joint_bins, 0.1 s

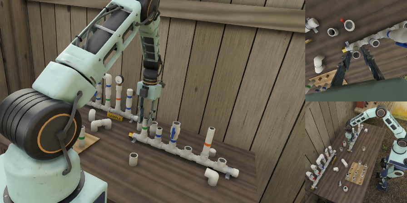R joints 7 44 17 88 -16 51 23, 583 44 129, -1 -1 -100, -12 -99 1, 41. Torso joints 394. Base. Camera -177 -302 564, 85 36 -37, 43 -89 12

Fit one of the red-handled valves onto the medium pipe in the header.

128 124 129 127 129 133 127 76 128 128 128 128
